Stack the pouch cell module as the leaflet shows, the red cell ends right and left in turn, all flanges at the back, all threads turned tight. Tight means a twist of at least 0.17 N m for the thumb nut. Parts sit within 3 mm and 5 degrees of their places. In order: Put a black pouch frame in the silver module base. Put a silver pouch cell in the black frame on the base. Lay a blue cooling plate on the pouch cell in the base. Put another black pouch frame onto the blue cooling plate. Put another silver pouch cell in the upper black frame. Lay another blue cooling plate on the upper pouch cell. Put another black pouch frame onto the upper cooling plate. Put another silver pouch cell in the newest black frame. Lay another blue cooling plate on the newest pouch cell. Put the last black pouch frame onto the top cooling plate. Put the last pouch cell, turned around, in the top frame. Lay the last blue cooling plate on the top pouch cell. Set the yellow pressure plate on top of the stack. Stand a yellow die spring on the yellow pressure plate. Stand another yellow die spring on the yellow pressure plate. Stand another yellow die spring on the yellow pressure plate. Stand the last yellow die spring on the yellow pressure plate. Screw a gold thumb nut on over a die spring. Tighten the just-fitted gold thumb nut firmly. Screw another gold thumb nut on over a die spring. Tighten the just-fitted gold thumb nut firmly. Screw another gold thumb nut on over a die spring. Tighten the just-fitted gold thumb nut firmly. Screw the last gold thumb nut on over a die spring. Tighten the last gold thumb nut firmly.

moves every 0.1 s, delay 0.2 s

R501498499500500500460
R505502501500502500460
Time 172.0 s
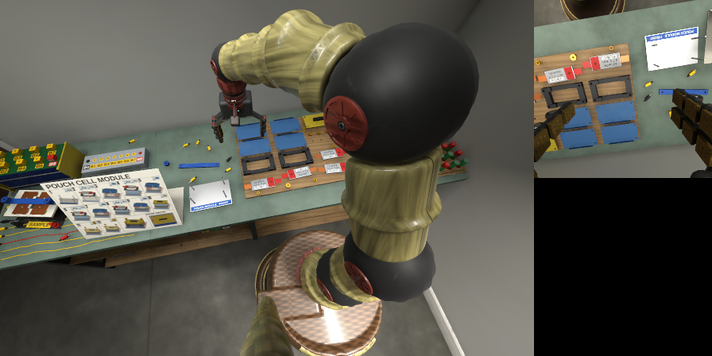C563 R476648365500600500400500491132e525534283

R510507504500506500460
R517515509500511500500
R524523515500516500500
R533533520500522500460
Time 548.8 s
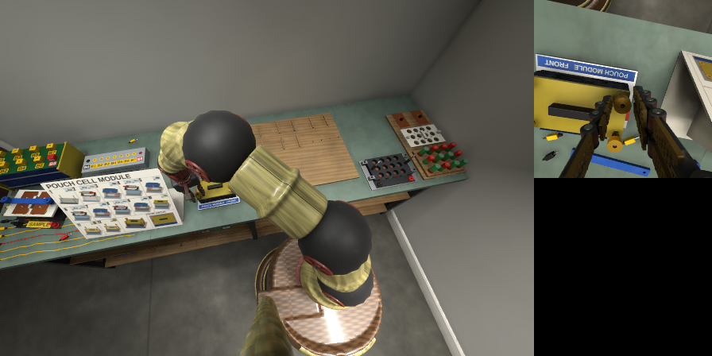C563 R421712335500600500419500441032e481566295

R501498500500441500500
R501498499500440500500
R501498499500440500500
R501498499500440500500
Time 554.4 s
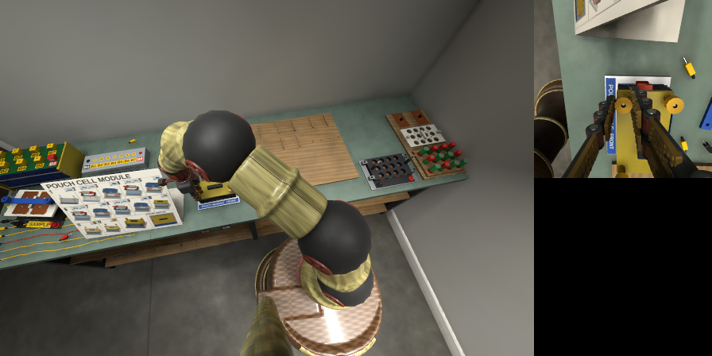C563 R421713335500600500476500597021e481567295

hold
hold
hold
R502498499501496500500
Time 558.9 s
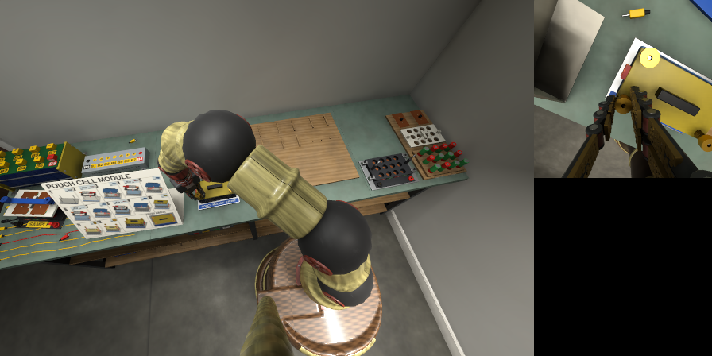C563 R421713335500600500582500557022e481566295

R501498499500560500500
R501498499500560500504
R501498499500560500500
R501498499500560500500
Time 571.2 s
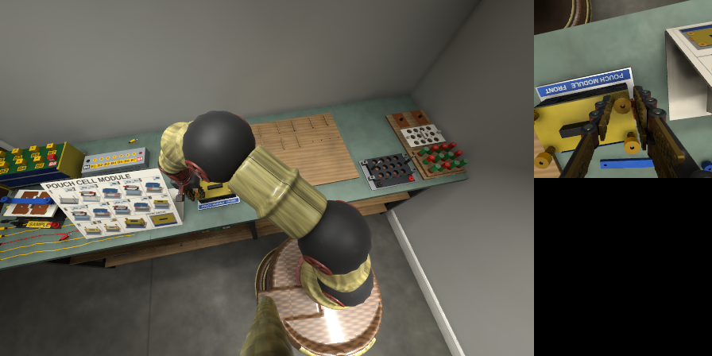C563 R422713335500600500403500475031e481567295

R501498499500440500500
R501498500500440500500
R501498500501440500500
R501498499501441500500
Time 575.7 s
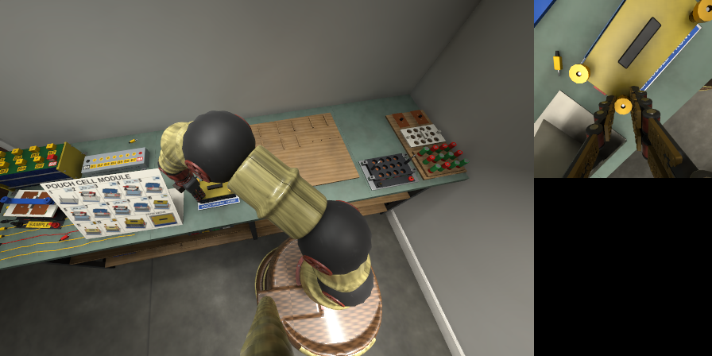C563 R421713335500600500577500436021e481567295

R500498498500513500500
R500498498500513501500
R500498499500513501500
R501498499500497500500
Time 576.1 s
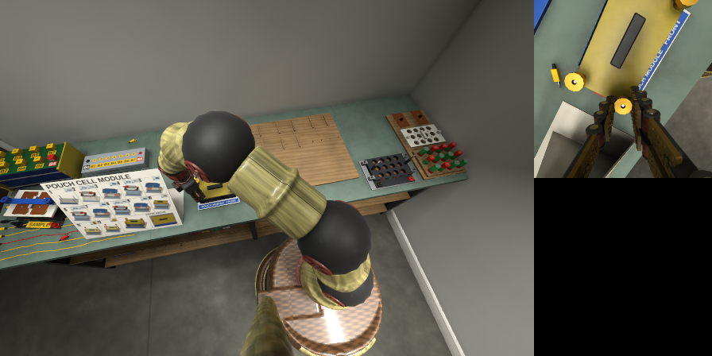C563 R421713335500600501564500423021e481567294

hold
hold
hold
hold
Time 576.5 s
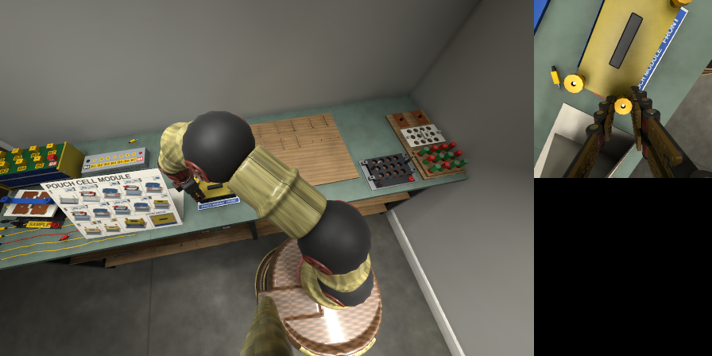C563 R422713335500600501565500424021e481567295

R501498499500499500512
hold
hold
hold
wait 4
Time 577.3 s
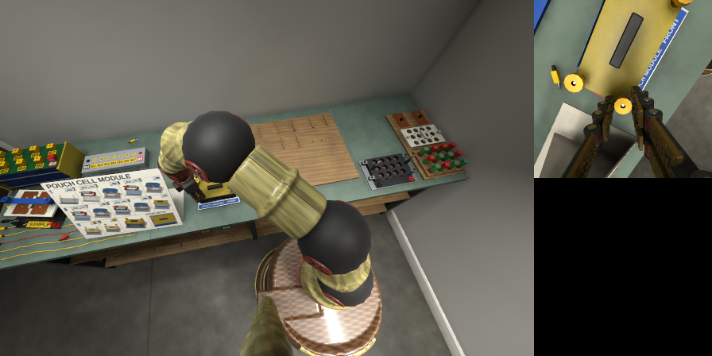C563 R422713335501600500566500425032e481567295

hold
hold
R501490499
R501482498
R504476495
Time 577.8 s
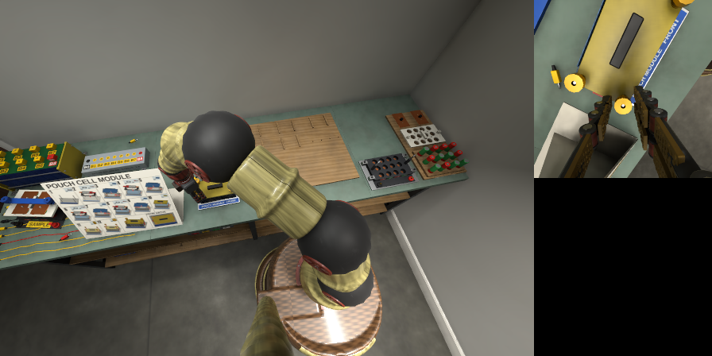C563 R422712335501600500566500425033e481566295

R508477490
R514483482
R521492473
R523497470
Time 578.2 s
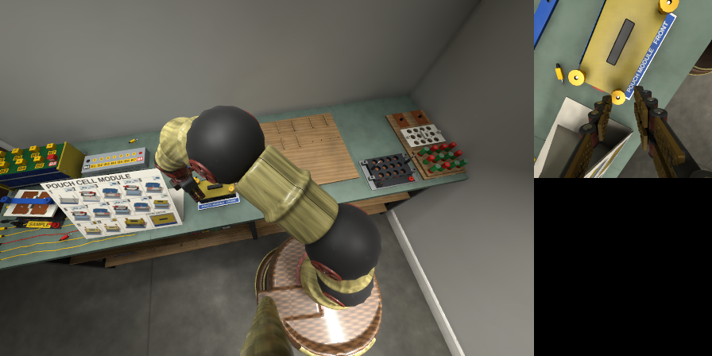C563 R424704332500600501566500425033e486560290

R520497473
R513497484
R506498495
R497498507
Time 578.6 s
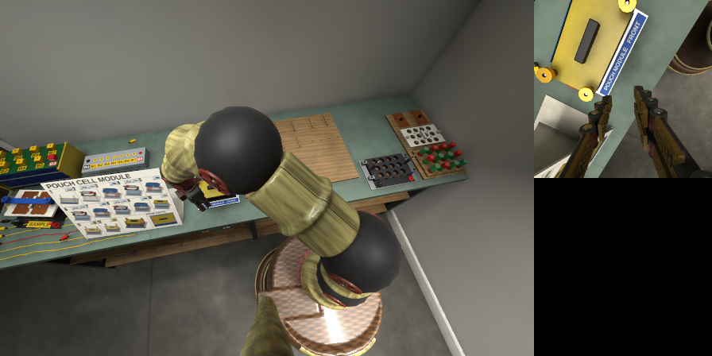C563 R432703322500600501566501425033e491555285

R493500514
R491499515
R492498514
R489498519
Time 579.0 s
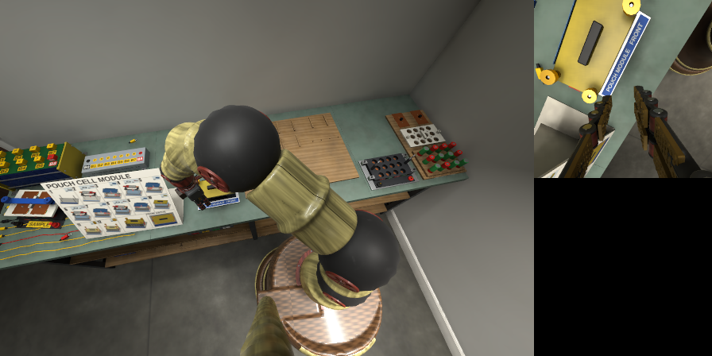C563 R430704326501600500566500425033e489557288

R486498527
R482499538
R482500544
R485502541500500501500
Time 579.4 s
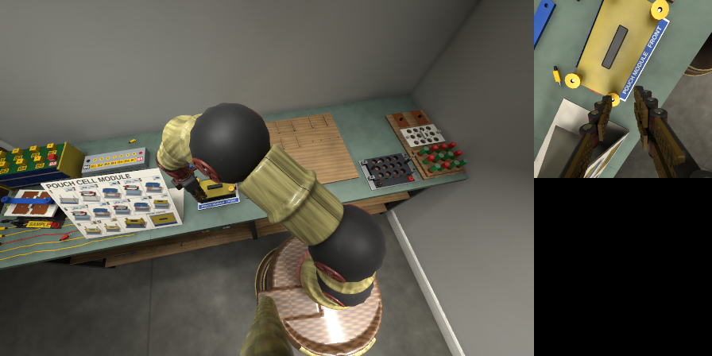C563 R423704338501600500566500425033e485562294

R490505532
R495510520
R498515510
R500516503
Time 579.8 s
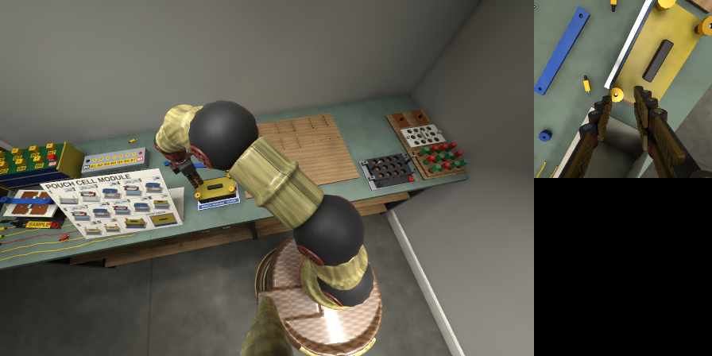C563 R419707352500600499566499425033e481569302

R501514500
R501507499
hold
R501498499
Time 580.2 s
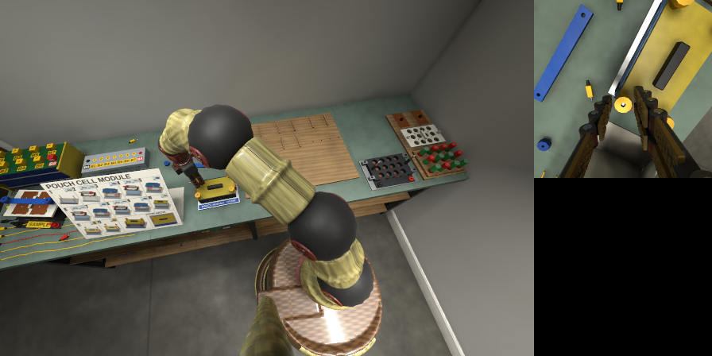C563 R418713353500600500566500425033e479573304

hold
R501499499500500500467
hold
R501498499
hold
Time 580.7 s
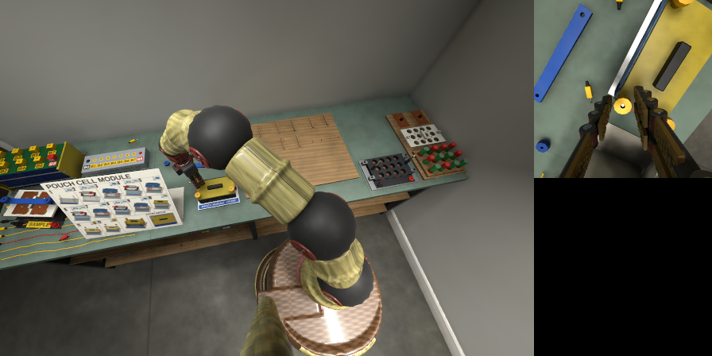C563 R418713353500600500566500425033e479573304

hold
hold
hold
hold
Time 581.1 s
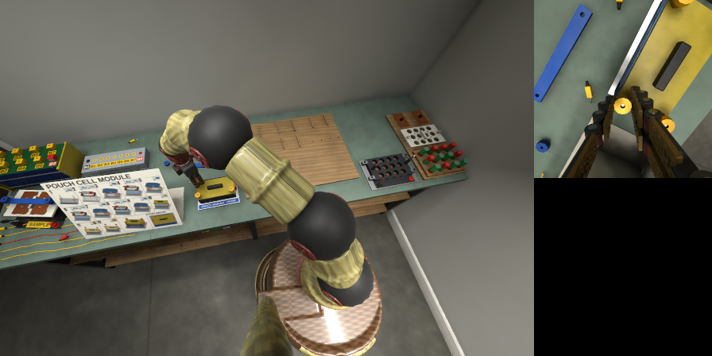C563 R418713353500600500566500425022e479573304

hold
hold
R501498499500502500500
R501498499500512500500
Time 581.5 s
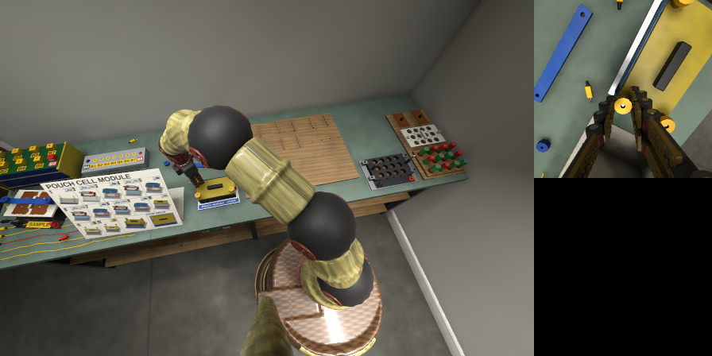C563 R418713353500600500566500425021e479573304

R501498499500522500500
R501498499500500500500
hold
hold
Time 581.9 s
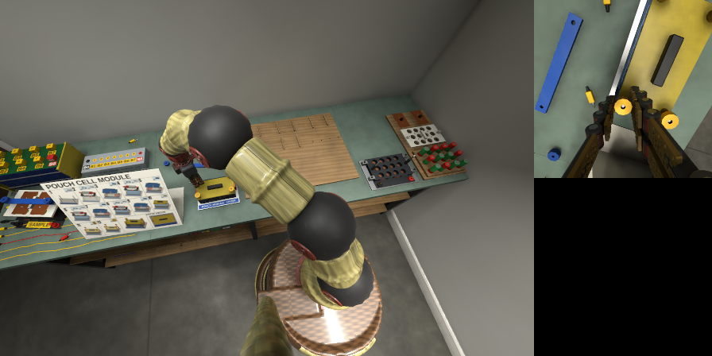C563 R418713353500600500557500418022e479573304

hold
hold
R501498499500500500511
hold
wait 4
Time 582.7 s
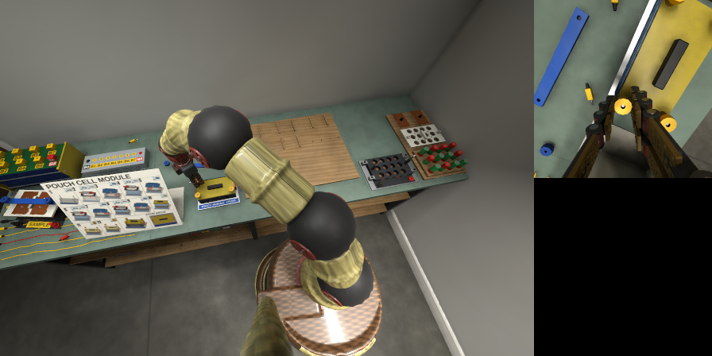C563 R418713353501600500562500422022e479573304

hold
hold
hold
hold
R501490499
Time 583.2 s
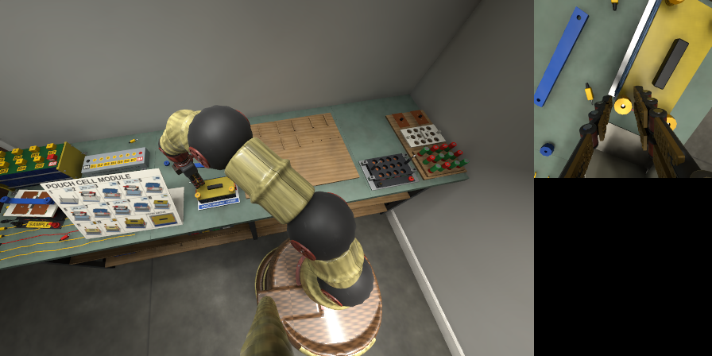C563 R418713353501600500562500421033e479573304

R501482498
R503476495
R508477489
R513484479
R518493467
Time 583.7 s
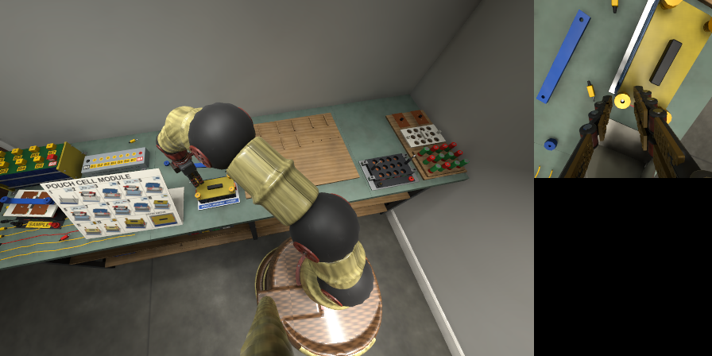C563 R419706352500600500562500421033e482568301

R522498457
R521497454
R517498458
R512499466
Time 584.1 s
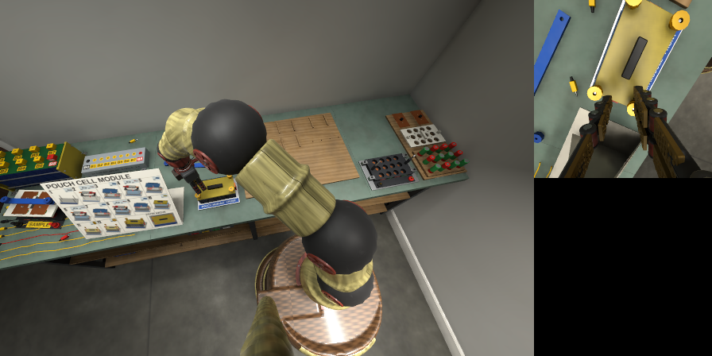C563 R426704338500600500562500421033e488560292

R507499476
R505499483
R504498483
R504499481
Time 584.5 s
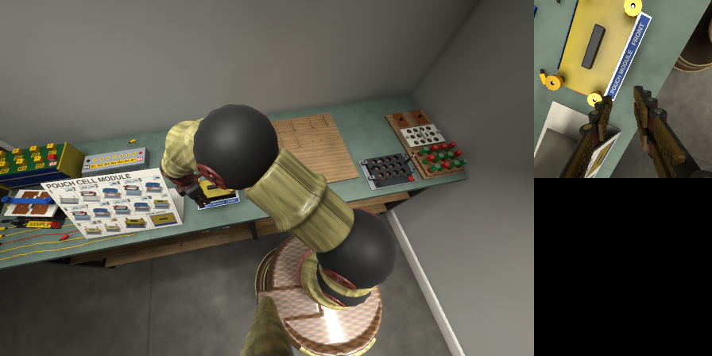C563 R430704325500600500562500421033e489557287

R500498489
R494498501500500501500
R488498517
R484499527
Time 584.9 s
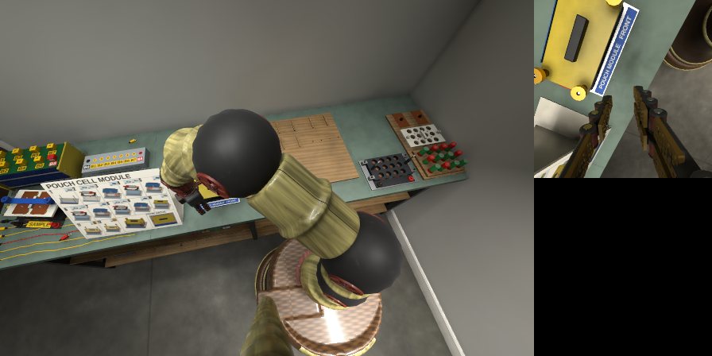C563 R430704320500600500562500421033e489556285

R484501530
R486504528
R491510519
R495515510
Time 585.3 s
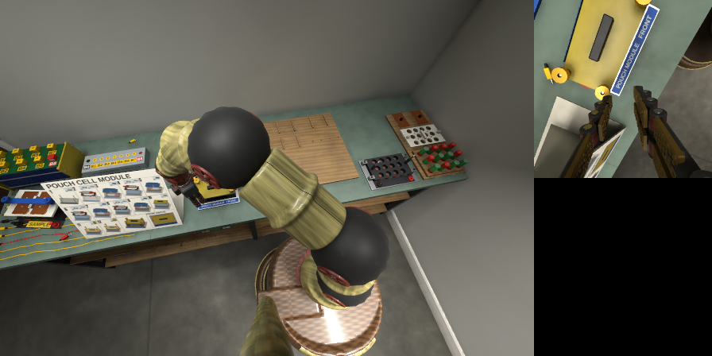C563 R424705331500600499562499421033e485561291

R499517503
R500514501
R502508499
hold
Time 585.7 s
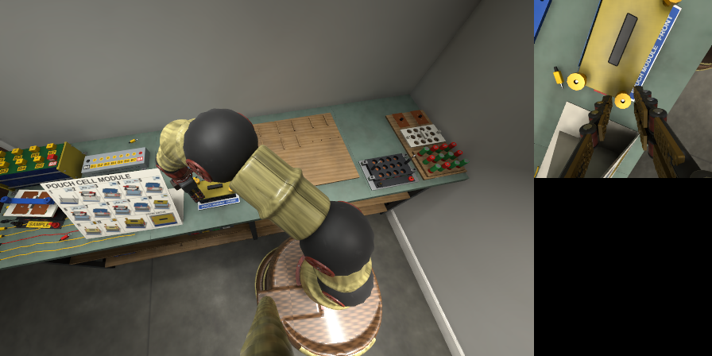C563 R421711335500600500562500421033e481566295

hold
hold
hold
R501498500500500500467
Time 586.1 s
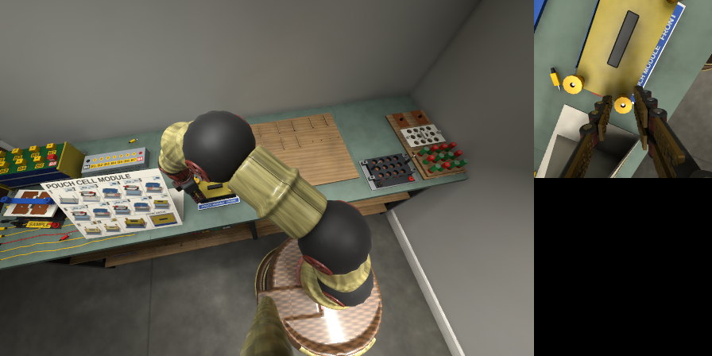C563 R421713335500600500562500421033e481567295

hold
hold
hold
hold
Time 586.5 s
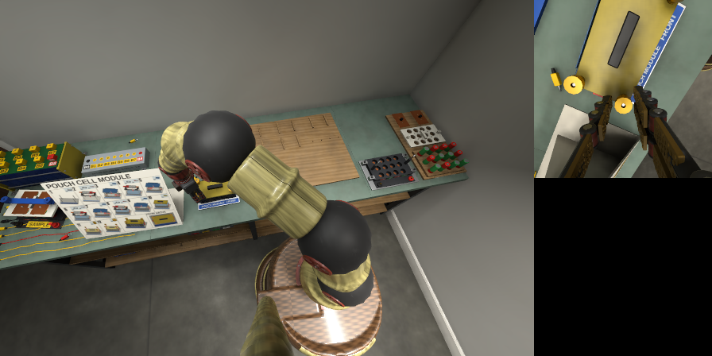C563 R422713335500600500562500421029e481567295

hold
hold
hold
hold
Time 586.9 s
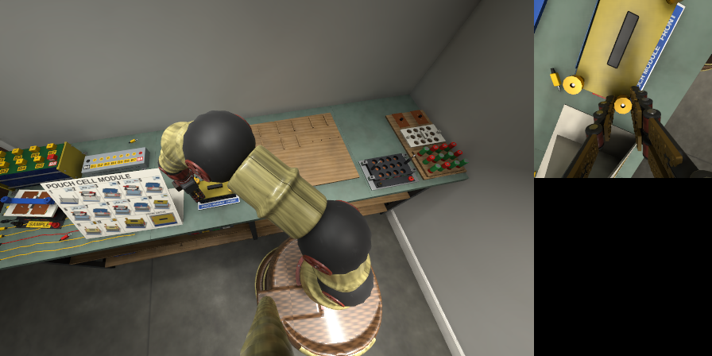C563 R422713335500600500562500421022e481567295

hold
R501498499501502501500
R501498499500512501500
R501498499500522500500
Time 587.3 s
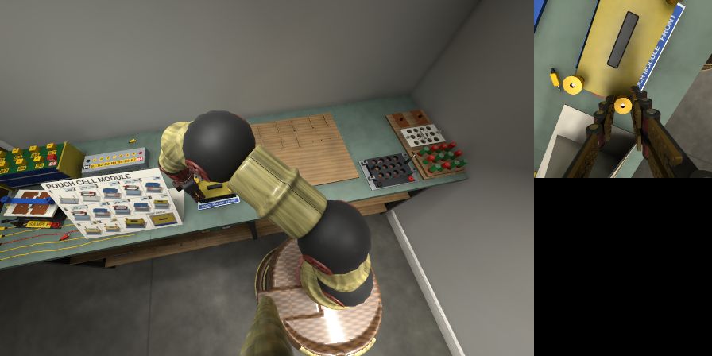C563 R422713335500600500561500421021e481567295

R501498499500528500500
R501498499500491500500
hold
hold
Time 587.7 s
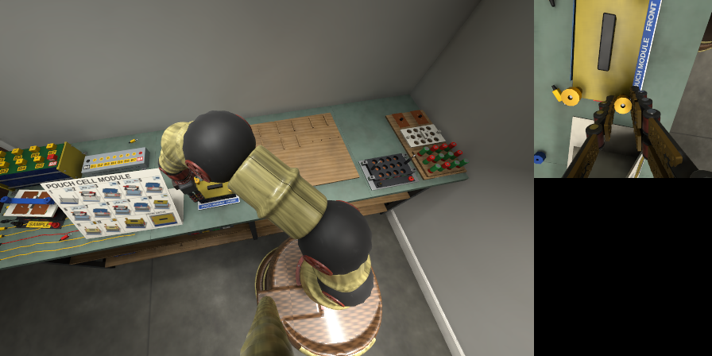C563 R422713335500600500547500412021e481567295

hold
hold
R501498499500499500511
hold
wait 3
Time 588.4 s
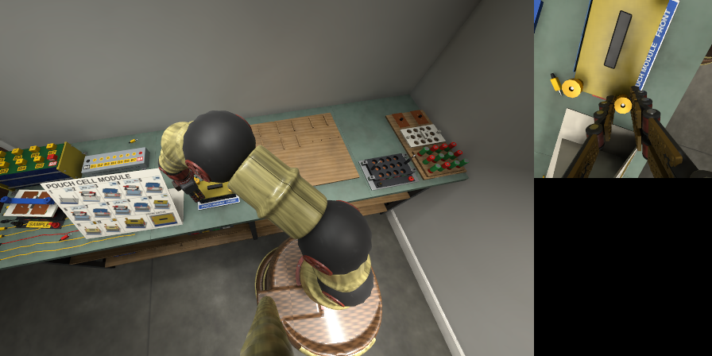C563 R422713335500600500556500417021e481567295

hold
hold
hold
hold
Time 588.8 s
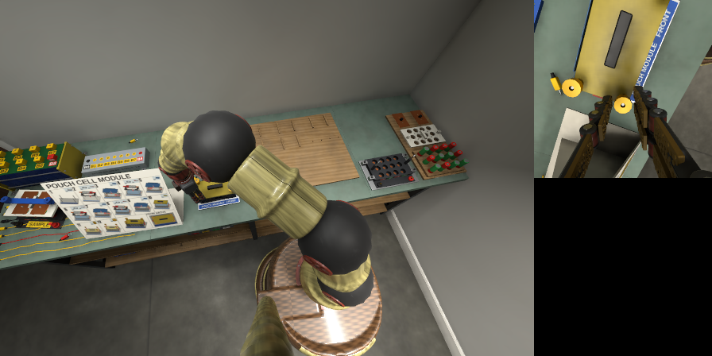C563 R422713335500600500556500417033e481567295

hold
R501491499
R502483499
R504477500
R510477500
R519483503
R531492506
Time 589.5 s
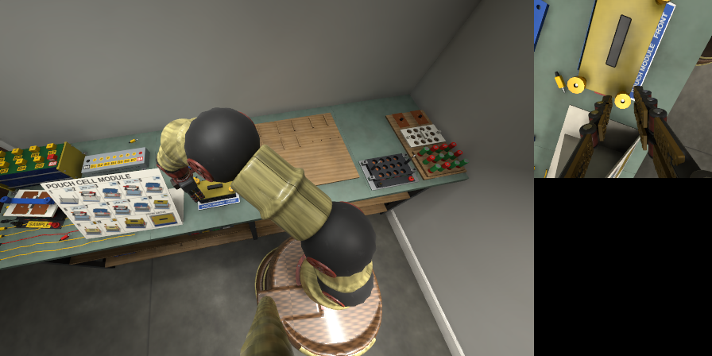C563 R423707335500600500556500417032e485562293

R543498508
R549498510
R551498509
R549499508
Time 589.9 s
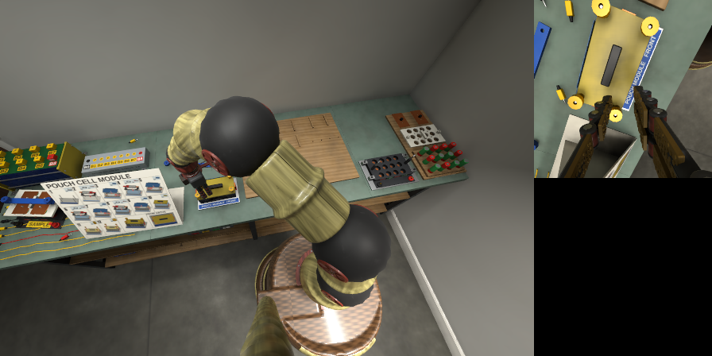C563 R436704338499600500556500417032e494557294

R541502507
R531505506
R519511503
R510516501
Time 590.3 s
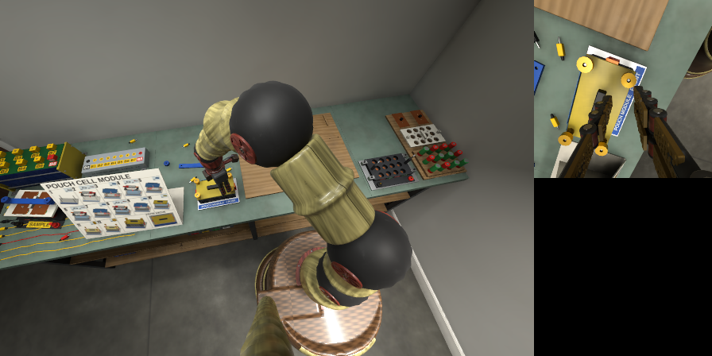C563 R454705342499600500556500417032e501554296

R505517500
R502513500501500500500
R502507499
hold
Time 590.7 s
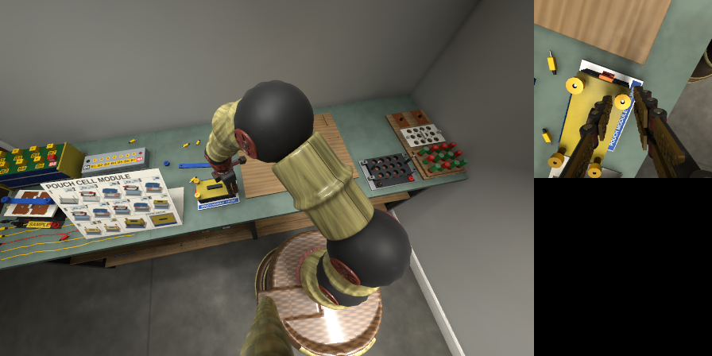C563 R458712343500600500556500417032e500558298

R501498499
hold
hold
hold
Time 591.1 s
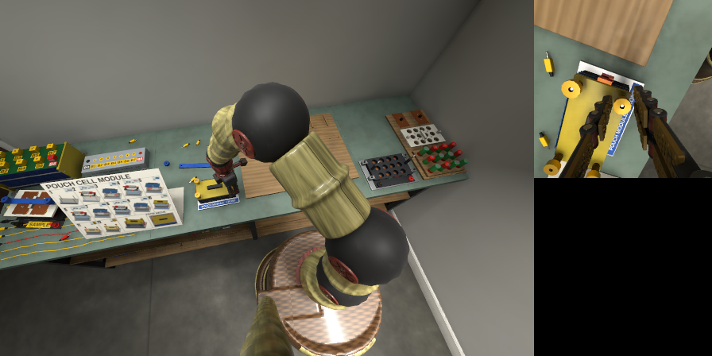C563 R458713343500600500556501417032e500558299

R501498500
R501498500500500500467
hold
hold
hold
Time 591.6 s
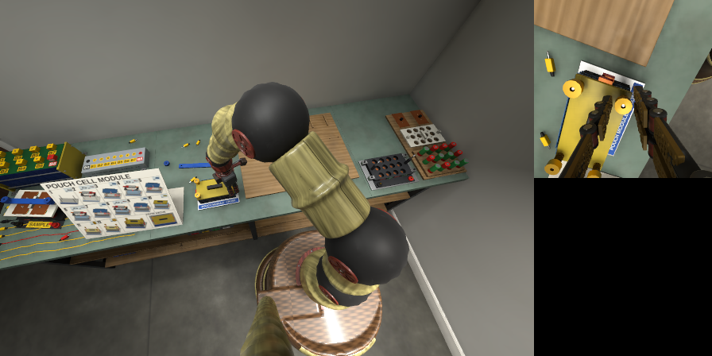C563 R458713343500600500556500417032e500558299

hold
hold
hold
hold
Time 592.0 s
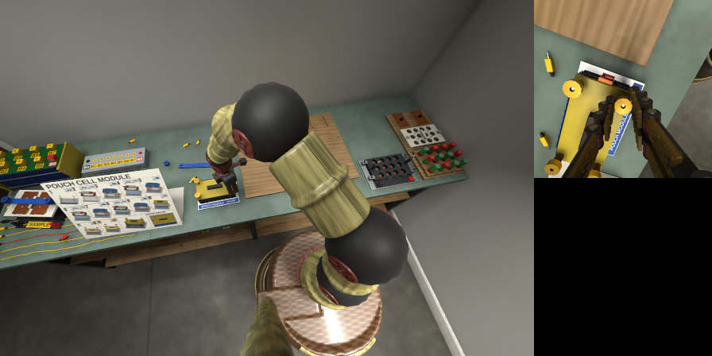C563 R458713343500600500556500417022e500558299

hold
hold
R501498499500502500500
R501498499500511500500
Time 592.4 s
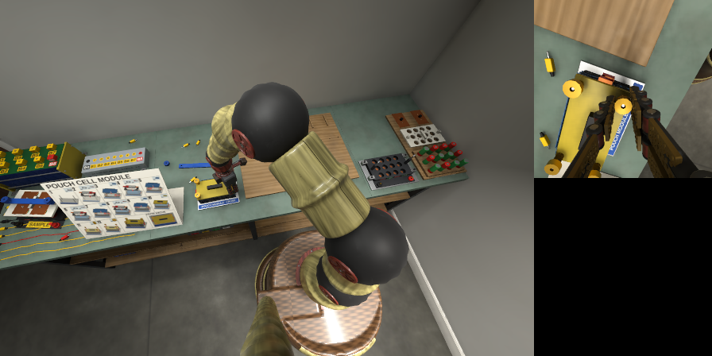C563 R458713343500600500556500417021e500558299

R501498499500522500500
R501498499500528500500
R501498500500528500500
R501498499500495500500
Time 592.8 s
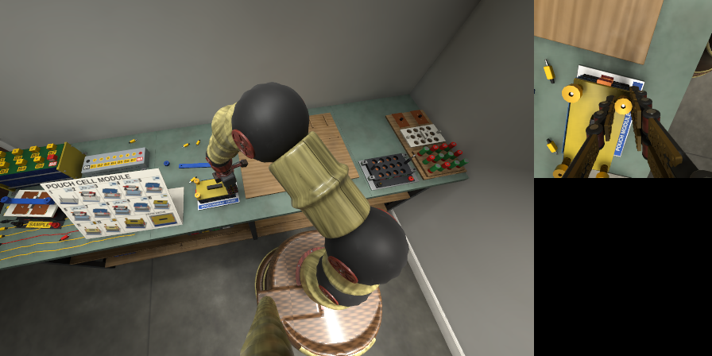C563 R458713343500600500539500408022e500558299

hold
hold
hold
hold
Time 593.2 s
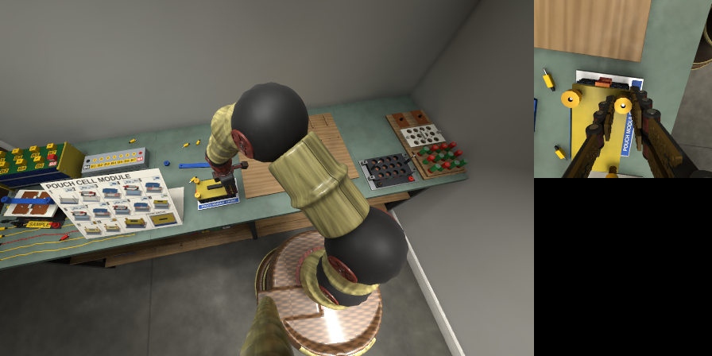C563 R458713343500600500538500408021e500558299

R502498500500499500511
hold
hold
hold
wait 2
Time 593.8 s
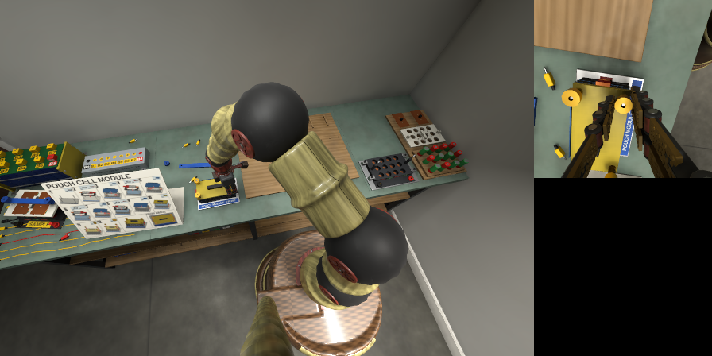C563 R458713343500600500539500408029e500558299

hold
hold
hold
hold
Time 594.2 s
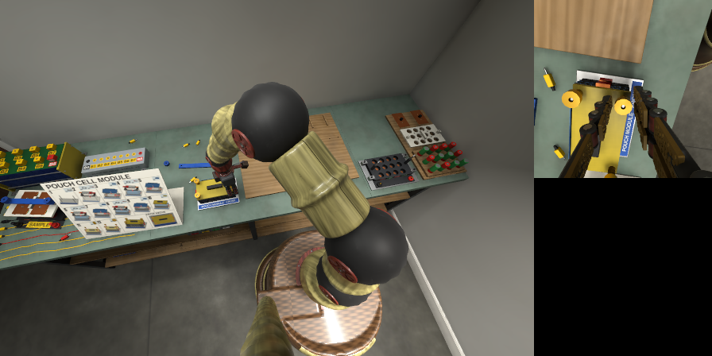C563 R458713343500600500539500408033e500558299

hold
R501491499
R501483499
R500476502
R500477507
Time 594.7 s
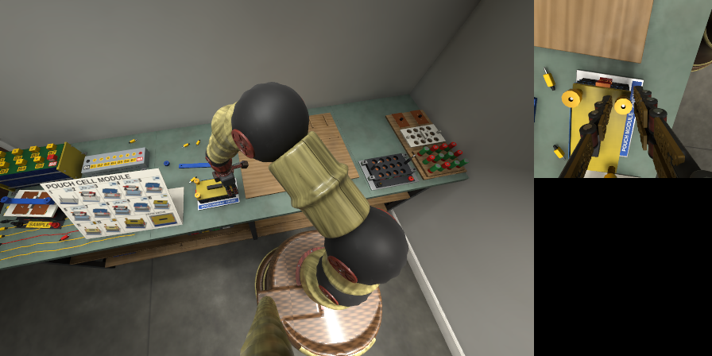C563 R458711343500600500539500408033e501556297

R497484520
R494493530500500500500
R493501532
R494505529
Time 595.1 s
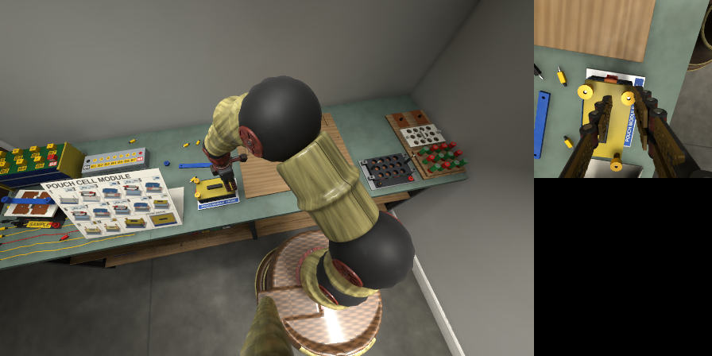C563 R457704349500600500539500408033e502556300

R497510519
R499514510501500501500
R500516503
R501514499
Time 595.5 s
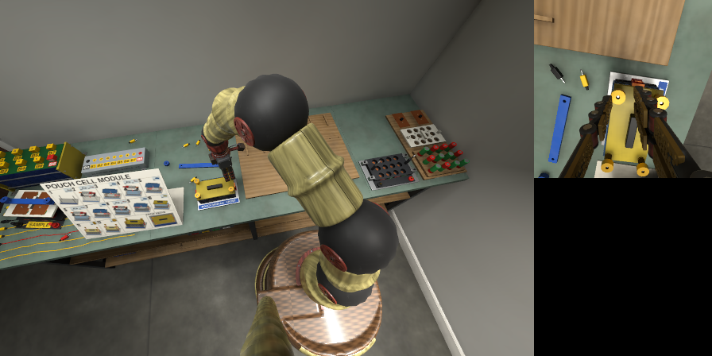C563 R455708359500600499539499408033e499561305

R501508499
hold
hold
hold
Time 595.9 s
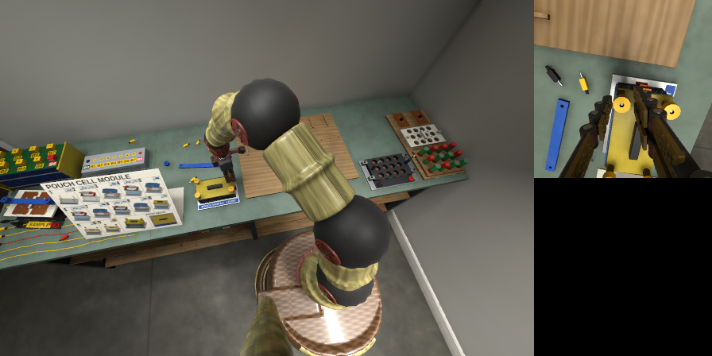C563 R454713360500600500539500408033e498563307

R501498500
R501498501500500500467
hold
hold
hold
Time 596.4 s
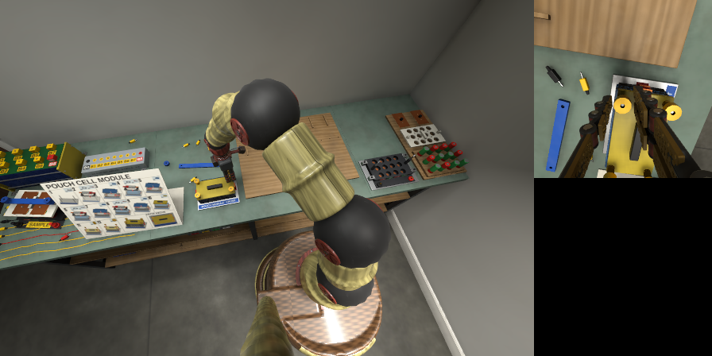C563 R454713360500600500539500408033e498564308

hold
hold
hold
hold
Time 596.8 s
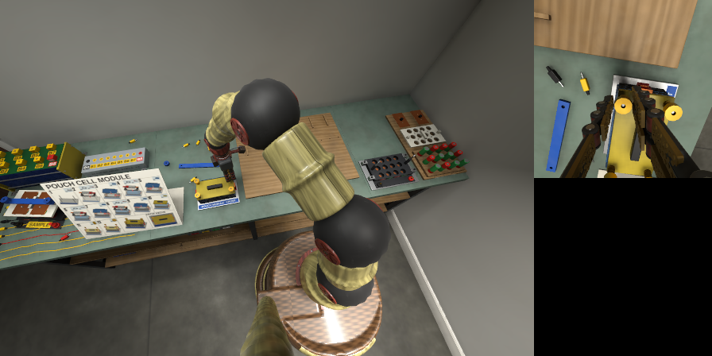C563 R454713360500600500539500408023e498563308

hold
hold
R501498499500502500500
R501498499500512500500
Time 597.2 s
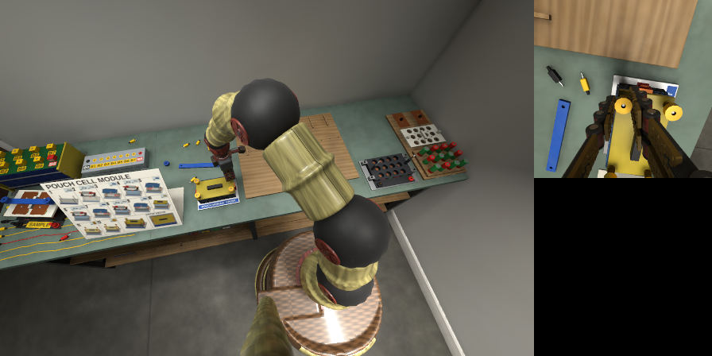C563 R454713360500600500539500408021e498563307

R501498499500521500500
R501498499500520500500
R501498499500515500500
R501498499500511500500
